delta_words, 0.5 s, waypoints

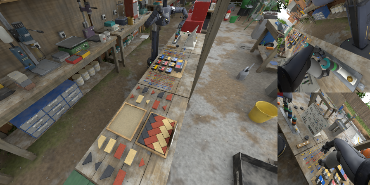R 353 536 1893, 0 100 1, 100 0 6, 27, tips 15 26 124, 23 68 126, 7 68 125, -10 40 66, -21 39 59. L 756 799 2450, 0 100 0, 80 0 60, 45, tips 15 -16 124, 24 -76 125, 6 -77 125, -10 -41 59, -22 -40 54. Base. Camera 959, -4 72 69, 100 5 0

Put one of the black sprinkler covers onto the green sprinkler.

R right 0 open 1t500500500m500500500r500500500l500500500 L up 46 away 1 tipaway 0 close 1t500500499i500500500m500500500r500500504l501501504 B500500499
